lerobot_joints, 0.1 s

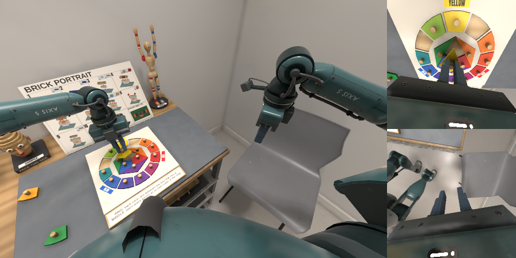R joints 62 69 -51 126 -90 106 9, 352 -291 205, 0 0 -100, 71 -70 0, 28. L joints 90 33 -105 82 -80 78 59, 501 164 93, -13 -6 -99, 21 -98 3, 11. Torso joints 402. Base. Camera 108 -20 532, 69 -17 -71, -24 -97 0
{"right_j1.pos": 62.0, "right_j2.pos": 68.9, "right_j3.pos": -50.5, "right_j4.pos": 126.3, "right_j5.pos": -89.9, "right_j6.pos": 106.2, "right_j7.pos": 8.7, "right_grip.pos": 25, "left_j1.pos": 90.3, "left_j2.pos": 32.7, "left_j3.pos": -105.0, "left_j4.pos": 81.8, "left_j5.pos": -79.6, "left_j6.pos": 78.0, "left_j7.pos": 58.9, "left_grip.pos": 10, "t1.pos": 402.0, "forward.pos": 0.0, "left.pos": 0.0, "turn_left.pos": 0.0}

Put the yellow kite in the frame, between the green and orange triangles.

{"right_j1.pos": 62.0, "right_j2.pos": 68.9, "right_j3.pos": -50.5, "right_j4.pos": 126.3, "right_j5.pos": -89.9, "right_j6.pos": 106.2, "right_j7.pos": 8.7, "right_grip.pos": 25, "left_j1.pos": 88.8, "left_j2.pos": 30.4, "left_j3.pos": -105.1, "left_j4.pos": 77.5, "left_j5.pos": -79.1, "left_j6.pos": 77.2, "left_j7.pos": 66.0, "left_grip.pos": 0, "t1.pos": 402.1, "forward.pos": 0.0, "left.pos": 0.0, "turn_left.pos": 0.0}
